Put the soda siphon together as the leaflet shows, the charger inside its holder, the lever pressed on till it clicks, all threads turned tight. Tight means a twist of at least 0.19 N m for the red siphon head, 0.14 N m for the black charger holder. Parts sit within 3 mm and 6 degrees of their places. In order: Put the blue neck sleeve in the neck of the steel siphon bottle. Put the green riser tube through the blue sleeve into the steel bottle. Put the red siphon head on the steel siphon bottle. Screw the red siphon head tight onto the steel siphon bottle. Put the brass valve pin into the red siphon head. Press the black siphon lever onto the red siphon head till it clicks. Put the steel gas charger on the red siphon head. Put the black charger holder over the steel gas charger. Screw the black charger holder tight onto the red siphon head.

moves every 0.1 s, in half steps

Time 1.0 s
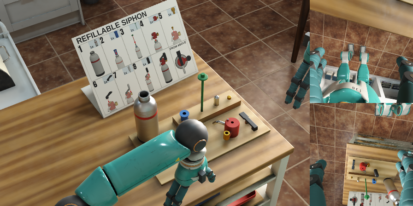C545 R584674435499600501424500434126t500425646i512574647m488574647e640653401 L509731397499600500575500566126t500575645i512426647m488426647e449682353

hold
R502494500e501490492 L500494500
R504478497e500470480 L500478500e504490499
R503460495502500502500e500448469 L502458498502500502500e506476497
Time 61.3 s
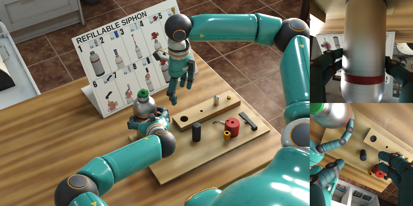C545 R508717477499600500554500584061t500460645i512538647m488539647e582666473 L478738475477544587403500474064t500545645i512464647m488464647e447688370

R602548504500584498500e600486478
R600550504500582498500
R598550504500584500500
R598552504500584500500 Li500532490
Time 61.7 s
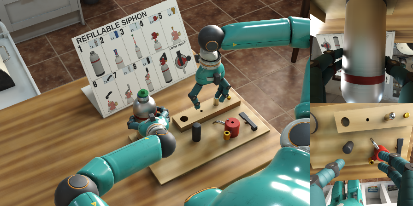C545 R530728478500600500593500537061t500460645i512538647m488539647e603664467 L478738475477544587403500474064t500545645i512464647m488464647e447688370

R594554505500582500500
R576556504500570498500
R553556502500556498500
R527550501500534500500
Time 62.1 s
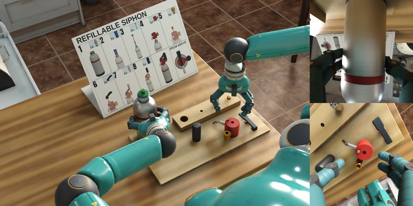C545 R547740479500600500599500485062t500460645i512538647m488539647e616661460 L478738475477544587403500474064t500545645i512464647m488464647e447688370

R508540501500514500500
R500524500
hold
hold
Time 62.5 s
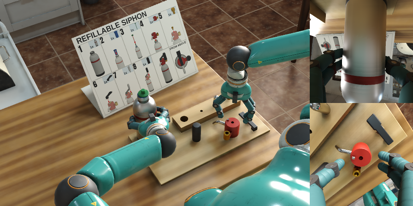C545 R548745479500600500598500479062t500460645i512539647m488539647e615662460 L478738475477544587403500474064t500545645i512464647m488464647e447688370

R500498500
hold
hold
R498514498
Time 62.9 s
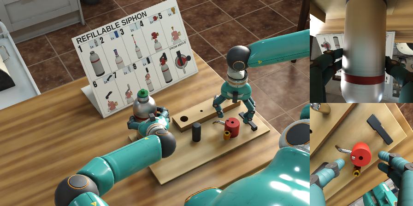C545 R548745479500600500598500479062t500460645i512539647m488539647e615662460 L478738475476544587403500474064t500545645i512464647m488464647e447688370

R497528496500502500500
R497536496
R500532498
R500520500
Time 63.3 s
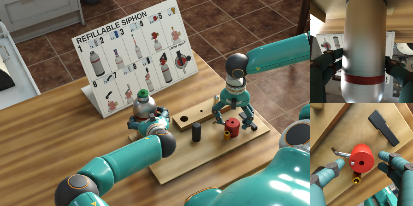C545 R547752478500600500598500478062t500460645i512539647m488539647e614664462 L478738475477544587403500474064t500545645i512464647m488464647e447688370

hold
hold
Rt500504500i500496500m500496500
Rt500512500i500488500m500488500
Rt500512500i500488500m500488500
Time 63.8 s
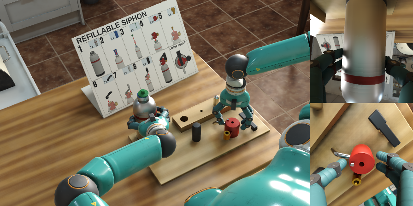C545 R547753478500600500598500478048t500467645i512532647m488532647e614665462 L478738475477544587403500474064t500545645i512464647m488464647e447688370

Rt500512500i500488500m500488500
Rt500503499i500497499m500497499
Rt500508497i500494498m500494498
Rt500515495i500490496m500489496
